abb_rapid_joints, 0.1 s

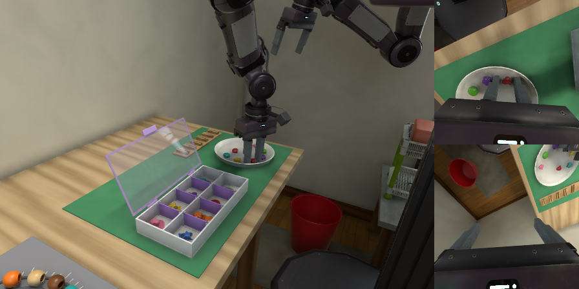R joints 0 13 -34 133 2 -114 49, 377 -74 1066, 26 -4 -97, 25 97 2, 110. L joints 53 45 -103 101 -53 -33 119, 321 190 801, 0 -1 -100, 32 95 0, 29. Torso joints 871. Camera -19 819 1169, 54 -73 -42, -79 -61 3
T_ROB_R: MoveAbsJ [-0.3,13.3,-33.8,133.0,1.5,-113.8,49.4], vmax, fine, tool0;
T_ROB_R: g_MoveTo 110.0;
T_ROB_L: MoveAbsJ [52.5,45.0,-103.0,100.6,-53.1,-32.9,119.0], vmax, fine, tool0;
T_ROB_L: g_MoveTo 28.9;
Set_torso [871.4];

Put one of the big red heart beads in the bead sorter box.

T_ROB_L: g_MoveTo 0.0;
